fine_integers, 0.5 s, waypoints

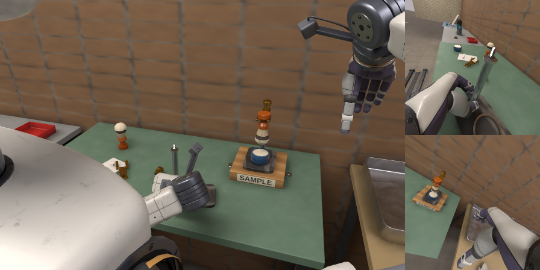R 582 -243 344, 0 0 -100, 100 0 0, 96, tips 15 -12 123, 21 106 124, 4 106 125, -13 107 122, -28 104 102. L 560 163 43, 72 16 -67, 21 -98 0, 6, tips 17 -34 124, 25 -53 125, 7 -57 123, -10 -43 56, -22 -41 51. Base. Camera -15 -255 584, 77 44 -47, 49 -87 -1
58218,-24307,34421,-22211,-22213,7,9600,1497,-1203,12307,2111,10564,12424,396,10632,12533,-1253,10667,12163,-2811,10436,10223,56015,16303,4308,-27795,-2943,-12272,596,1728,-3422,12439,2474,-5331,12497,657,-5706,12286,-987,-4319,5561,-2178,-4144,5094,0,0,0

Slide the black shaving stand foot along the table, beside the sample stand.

58168,-24318,34444,-22214,-22214,1,9600,1492,-1200,12307,2112,10562,12425,393,10631,12533,-1256,10666,12164,-2813,10435,10223,54494,16063,5705,-27784,-2874,-12368,3037,1634,-1965,12386,2505,-7253,12532,656,-7415,12434,-987,-4119,5961,-2178,-4144,5294,0,10,0
